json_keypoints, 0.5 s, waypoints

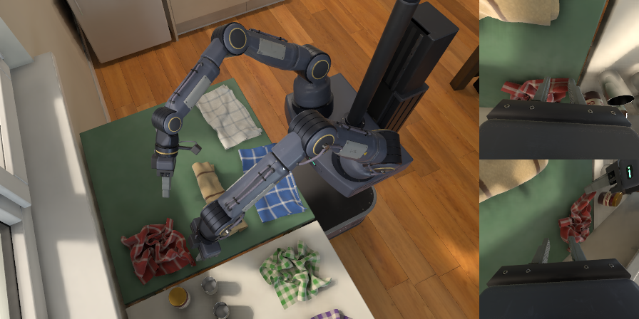R 695 0 900, 37 50 -78, 25 76 60, 38. L 684 199 838, 38 -2 -93, 6 100 0, 36. Base. Camera 651 490 1867, -19 -44 -88, -90 44 -3
{"right": {"points": [650.9, -59.6, 993.7, 687.7, -21.6, 882.1, 702.5, 22.5, 917.2]}, "left": {"points": [638.6, 201.2, 949.5, 685.4, 226.8, 838.4, 682.3, 170.9, 838.3]}, "base": [0.0, 0.0, 0.000]}

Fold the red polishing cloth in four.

{"right": {"points": [680.3, -12.2, 930.6, 718.6, 26.3, 819.7, 733.9, 69.8, 855.3]}, "left": {"points": [648.5, 201.5, 932.0, 695.2, 228.2, 821.1, 693.5, 172.3, 821.1]}}
